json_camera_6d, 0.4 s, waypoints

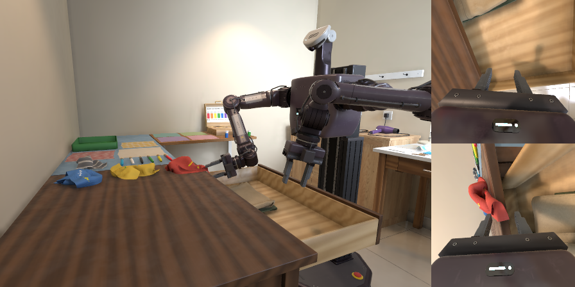R -29 136 1166, -95 32 0, 31 93 18, 50. L 249 119 762, -21 95 23, 98 20 8, 49. Base. Camera 451, 0 -99 -17
{"right": {"position": [-0.029, 0.136, 1.166], "rotation": [-0.055, -0.174, 0.983, 0.310, 0.933, 0.182], "gripper": 0.050}, "left": {"position": [0.249, 0.119, 0.762], "rotation": [-0.026, -0.239, 0.971, 0.976, 0.202, 0.076], "gripper": 0.049}, "base": [0.000, 0.000, 0.000]}

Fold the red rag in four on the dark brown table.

{"right": {"position": [-0.038, 0.126, 1.164], "rotation": [-0.055, -0.174, 0.983, 0.310, 0.933, 0.182], "gripper": 0.038}, "left": {"position": [0.249, 0.119, 0.762], "rotation": [-0.038, -0.241, 0.970, 0.975, 0.205, 0.089], "gripper": 0.048}, "base": [0.001, 0.000, 0.001]}
